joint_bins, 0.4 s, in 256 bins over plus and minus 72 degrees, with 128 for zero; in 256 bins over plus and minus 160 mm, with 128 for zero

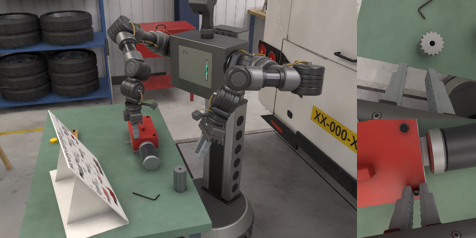R joints 116 -10 -126 86 -50 28 -146, 522 24 929, 0 0 -100, 44 90 0, 11. L joints 119 67 -110 116 -68 5 -70, 523 394 1006, 36 -21 -91, -50 -87 0, 27. Torso joints 690. Base. Camera 1262 1070 1633, -62 -65 -45, -72 69 -1

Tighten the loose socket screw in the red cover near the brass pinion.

120 132 142 126 110 120 199 1 128 128 128 128 128 128 128 62 128 128 128 128
